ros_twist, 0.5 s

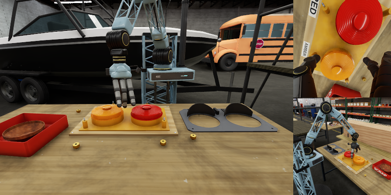R 556 -314 109, 3 -1 -100, 98 22 3, 134, tips 0 -80 176, 30 122 159, 0 77 178, -30 124 157. Base. Camera 1264 -262 341, -95 10 -31, 11 99 -1

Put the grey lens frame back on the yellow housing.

twist: {linear: {x: -0.009, y: 0.233, z: -0.002}, angular: {x: 0.01, y: -0.01, z: -0.16}}
gripper: {position: 0.103}
thumb: {thumb_x: 0.000, thumb_y: 0.019, thumb_z: 0.001}
index: {index_x: 0.000, index_y: 0.000, index_z: 0.000}
middle: {middle_x: 0.000, middle_y: -0.034, middle_z: 0.002}
ring: {ring_x: 0.000, ring_y: 0.000, ring_z: 0.000}
cmd_vel: {linear: {x: 0.000, y: 0.000}, angular: {z: 0.000}}
